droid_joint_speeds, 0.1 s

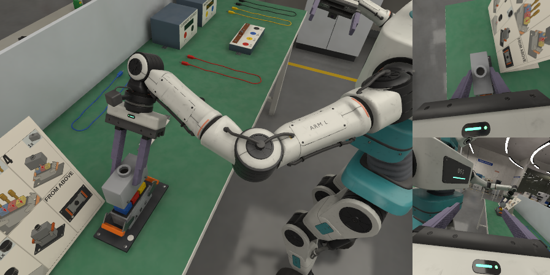R joints 30 55 -19 104 -33 87 -76, 341 -148 308, -33 94 -7, 93 33 14, 128. L joints 62 67 -48 74 -135 111 102, 426 657 159, -17 48 -86, 94 33 0, 50. Torso joints 370. Base. Camera 4 877 753, 45 -54 -71, -74 -67 4

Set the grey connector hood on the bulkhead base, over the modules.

[0.00, 0.00, 0.00, 0.00, 0.00, 0.00, 0.00, 0.00, -0.03, 0.00, 0.00, 0.03, 0.01, 0.00, 0.03, 0.69, 0.000, 0.000, 0.000, 0.00]
